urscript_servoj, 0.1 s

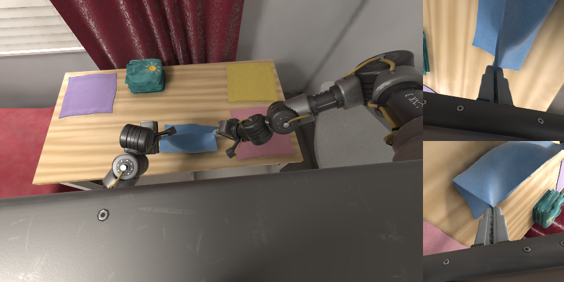R joints 67 31 -121 114 -5 -40 -30, 430 -57 958, 37 53 -76, 13 78 61, 2. L joints 1 17 -36 118 22 -88 -75, 437 177 952, 44 -2 -90, -90 4 -44, 3. Torso joints 944. Base. Camera 108 -5 1616, 40 -4 -91, -9 -100 0
servoj([1.1633, 0.5378, -2.1169, 1.9814, -0.0809, -0.6904, -0.5244]) # right
rq_move(249) # right
servoj([0.0201, 0.2920, -0.6233, 2.0669, 0.3756, -1.5336, -1.3120]) # left
rq_move(249) # left
set_torso([0.944])
set_base([0.000, 0.000, 0.0000])

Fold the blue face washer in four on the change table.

servoj([1.2028, 0.5032, -2.1093, 1.8891, -0.1927, -0.5795, -0.4433]) # right
rq_move(245) # right
servoj([0.0686, 0.1289, -0.4459, 1.9286, 0.3428, -1.6285, -1.5146]) # left
rq_move(251) # left
set_base([0.000, 0.000, 0.0001])
